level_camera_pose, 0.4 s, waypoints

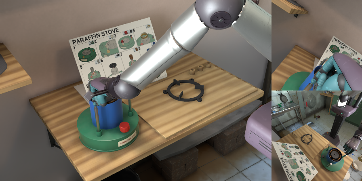R -163 660 918, -26 93 25, -46 -34 82, 0, tips 21 44 80, 17 47 124, 6 43 74, -10 40 66, -22 39 60. Base. Camera 868, -2 56 83, 100 4 0
R459665479474593525454466582000t500500500i500500500m500500500r500500500l500500500 B500500500

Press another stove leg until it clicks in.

R458661483475594523453467582000i499500500m500500501
